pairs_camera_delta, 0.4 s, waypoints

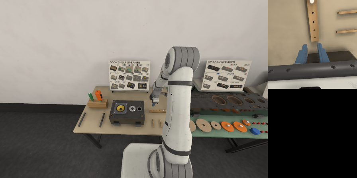R 183 140 849, -1 71 71, -4 70 -71, 26. Base. Head 2 44. Camera 816, 0 -72 -70

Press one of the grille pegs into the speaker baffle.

position x=+113 y=+49 z=+30 rotation rx=+0.0 ry=+0.1 rz=-0.8 | base forward=+0 left=+0 turn_left=+0.0
